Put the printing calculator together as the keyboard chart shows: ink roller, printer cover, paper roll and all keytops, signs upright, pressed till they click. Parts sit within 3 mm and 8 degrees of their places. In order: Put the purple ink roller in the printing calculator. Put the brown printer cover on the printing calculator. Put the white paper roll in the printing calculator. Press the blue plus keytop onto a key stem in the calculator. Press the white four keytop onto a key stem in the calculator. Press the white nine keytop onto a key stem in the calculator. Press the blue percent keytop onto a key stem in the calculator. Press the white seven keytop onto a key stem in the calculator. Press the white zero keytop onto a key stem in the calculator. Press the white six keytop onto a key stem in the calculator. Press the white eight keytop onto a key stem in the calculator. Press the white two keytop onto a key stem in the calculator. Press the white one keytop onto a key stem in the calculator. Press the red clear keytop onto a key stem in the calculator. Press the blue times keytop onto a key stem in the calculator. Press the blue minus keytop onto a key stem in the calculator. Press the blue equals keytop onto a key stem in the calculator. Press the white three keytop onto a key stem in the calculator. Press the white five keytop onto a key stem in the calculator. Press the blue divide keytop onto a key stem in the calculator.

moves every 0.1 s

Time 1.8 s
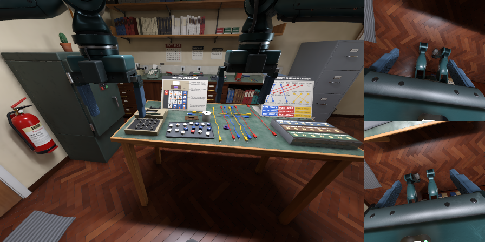C531 R543535335500600500600500492110e590493278 L461537319499600500600501494110e400496278

hold
R500498500 L500498500
R500492500e500492500 L500492500e500492500
R500484500e500483500 L500483500e500483500
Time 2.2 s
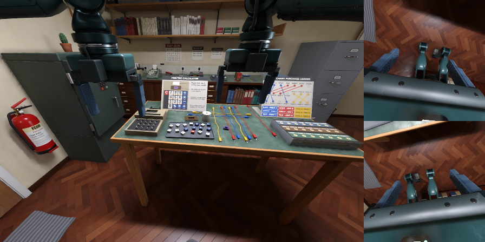C531 R543535335500600500600500492110e590494278 L461537319499600500600501494110e400497278

R500476500e500477500 L500476500e500477500
R500472500e499477500 L500473500e501476500
R500474500e499477500 L500474500e501477500
R500477500e499478500 L500476500e500478500
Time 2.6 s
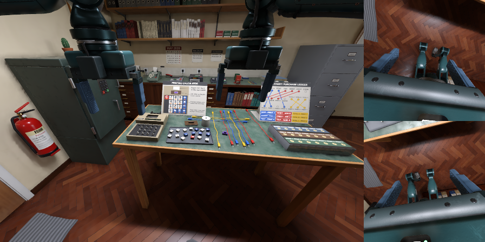C531 R543534335500600500600500492110e589494278 L461536319499600500600501494110e400496278

R500480500e500479500 L500480500e500479500
R500479500e500479500 L500479500e500479500
R500480500e500479500 L500480500e500479500
R500481500e501479500 L500481500e500479500
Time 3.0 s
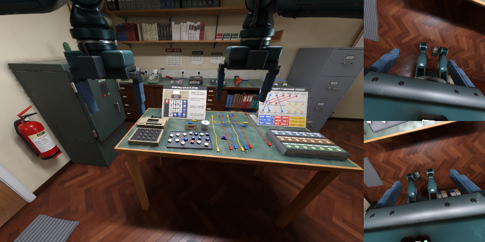C531 R543534335500600500600500492110e589494278 L461536319499600500600501494110e400496278

R500486500e502480500 L500486500e498480501
R500493500 L500493500
hold
hold
